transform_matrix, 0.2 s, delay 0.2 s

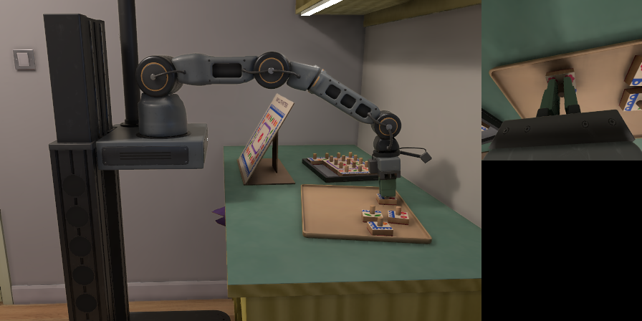R 691 -114 40, 10 -2 -99, -17 -99 0, 11. Base. Camera 238 -1207 406, 4 97 -24, 100 -4 0
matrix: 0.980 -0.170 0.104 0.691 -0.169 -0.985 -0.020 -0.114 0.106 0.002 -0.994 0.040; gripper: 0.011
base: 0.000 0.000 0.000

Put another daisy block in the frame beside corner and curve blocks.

matrix: 0.980 -0.170 0.104 0.691 -0.169 -0.985 -0.020 -0.114 0.106 0.002 -0.994 0.049; gripper: 0.000
